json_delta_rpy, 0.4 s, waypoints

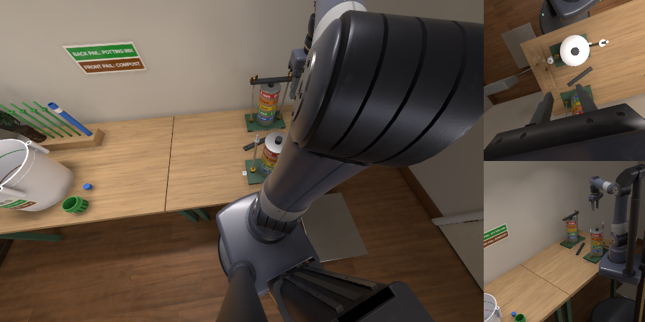R 328 -209 1219, 0 -1 -100, 28 96 -1, 46. Base. Head -23 61. Camera 0 128 1555, 45 -19 -87, -38 -92 0

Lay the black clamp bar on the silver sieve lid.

{"arm": {"position": {"x": 104.8, "y": 27.8, "z": -45.3}, "rotation": {"roll": 0.2, "pitch": -0.4, "yaw": 39.3}}}
